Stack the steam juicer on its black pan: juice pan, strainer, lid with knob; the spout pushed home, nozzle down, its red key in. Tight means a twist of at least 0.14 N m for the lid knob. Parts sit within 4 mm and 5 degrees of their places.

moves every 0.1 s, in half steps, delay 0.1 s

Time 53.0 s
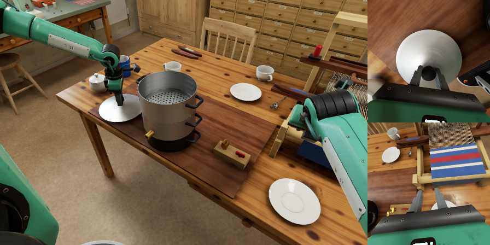C543 R589612363531579554586500450032e565572241 L432652447500600501491501400033e350556429

L497504500496612501500
L497504500496612501500
L497504500497610502500
L497504500498612501500e512496503
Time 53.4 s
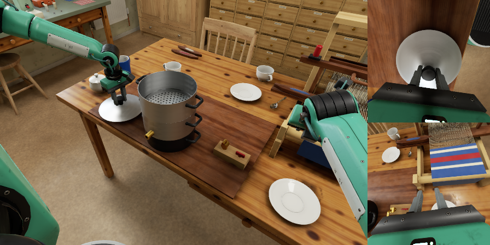C543 R589612363531579554586500450032e565573241 L432652446501600501420501440033e350555429

L497504500498612501500
L499504498498604501500
L499504498498564501500
L499502498500524503500
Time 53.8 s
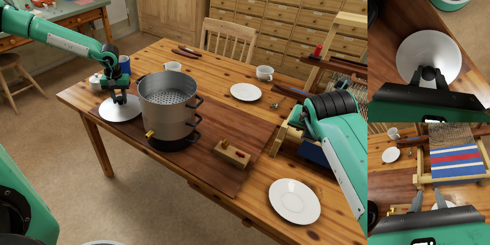C543 R589612363531579554586500450032e565573241 L432652447501600500401501512033e350554429

hold
hold
L499500498500500503529
L499498498500492503500
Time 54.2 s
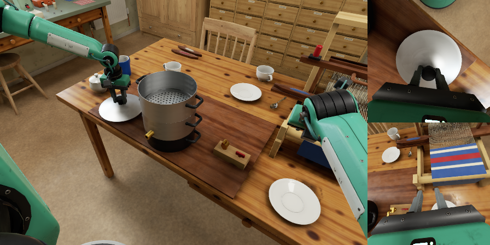C543 R589612363531579554586500450032e565573241 L432652447500600500402500517033e351554429

L499498498501454502500
L499496498501412502500e503500500
L498498497501392502500
L499498498500390500500e503500500
